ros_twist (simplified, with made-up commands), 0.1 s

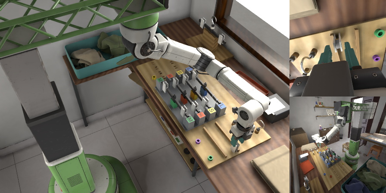R 655 -342 93, -1 0 -100, -100 4 0, 34. Base. Camera -27 -802 1223, 28 60 -75, 90 -44 -2

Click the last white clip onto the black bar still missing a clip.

twist: {linear: {x: 0.000, y: -0.001, z: -0.084}, angular: {x: 0.00, y: 0.00, z: 0.00}}
gripper: {position: 0.028}
cmd_vel: {linear: {x: 0.000, y: 0.000}, angular: {z: 0.00}}
